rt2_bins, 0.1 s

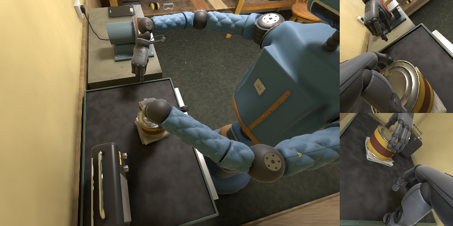R 609 -301 83, 13 9 -99, 42 90 14, 33, tips 17 12 124, 27 80 125, 6 44 75, -13 40 67. L 598 -44 91, 0 1 -100, -18 98 1, 96, tips 21 12 121, 30 -117 118, 6 -116 123, -18 -110 119. Camera 644 303 670, -17 -51 -84, -97 25 4

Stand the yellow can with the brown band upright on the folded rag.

0 128 128 128 128 128 128 167 128 128 128 128 128 128 128 128 128 128 128 128 128 128 128 128 128 128 0 128 128 128 128 128 128 128 128 128 128 128 128
